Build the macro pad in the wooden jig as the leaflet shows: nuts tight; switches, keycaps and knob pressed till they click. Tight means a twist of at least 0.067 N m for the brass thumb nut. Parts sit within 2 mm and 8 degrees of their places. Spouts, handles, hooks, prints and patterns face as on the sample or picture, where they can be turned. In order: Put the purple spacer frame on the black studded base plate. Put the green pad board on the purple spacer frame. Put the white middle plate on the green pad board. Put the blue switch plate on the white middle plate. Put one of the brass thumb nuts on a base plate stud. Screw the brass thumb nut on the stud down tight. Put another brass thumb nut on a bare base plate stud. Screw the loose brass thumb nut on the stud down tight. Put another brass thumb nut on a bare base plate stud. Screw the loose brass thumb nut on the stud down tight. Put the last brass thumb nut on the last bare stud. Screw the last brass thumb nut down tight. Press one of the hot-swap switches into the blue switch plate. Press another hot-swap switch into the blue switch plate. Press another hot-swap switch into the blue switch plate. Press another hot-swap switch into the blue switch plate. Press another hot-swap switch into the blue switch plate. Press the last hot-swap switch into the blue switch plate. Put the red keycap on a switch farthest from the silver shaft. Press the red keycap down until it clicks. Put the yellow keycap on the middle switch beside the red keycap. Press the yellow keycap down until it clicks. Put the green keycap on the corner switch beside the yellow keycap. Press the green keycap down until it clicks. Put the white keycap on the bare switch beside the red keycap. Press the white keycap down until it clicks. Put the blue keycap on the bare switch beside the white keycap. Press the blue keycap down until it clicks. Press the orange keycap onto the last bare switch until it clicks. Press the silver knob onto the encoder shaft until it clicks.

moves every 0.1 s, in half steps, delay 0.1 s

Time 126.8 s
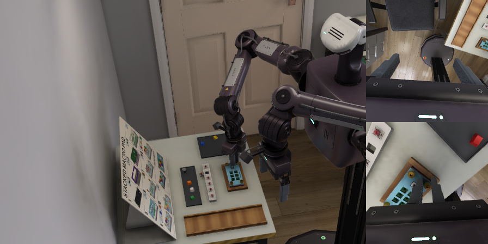C540 R521876626500600500561500579016e545775688 L543775500500600500466500594110e615705475

R517498478
R538498468
R533498477
R514498496
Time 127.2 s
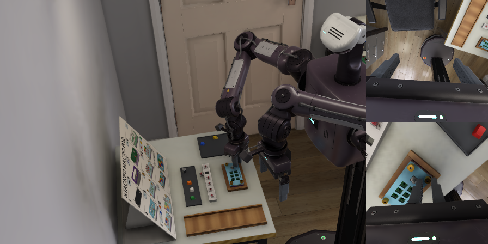C540 R525876622500600500561500579016e543777687 L543775501500600500467500594110e615705475

R488500519
R468500530
R473498519
R492498498
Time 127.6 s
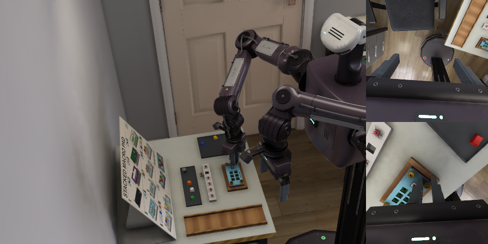C540 R521876626500600500561500579016e545776688 L543775500500600500466500594110e615705475

R517498478
R537498470
R533498477
R516498495
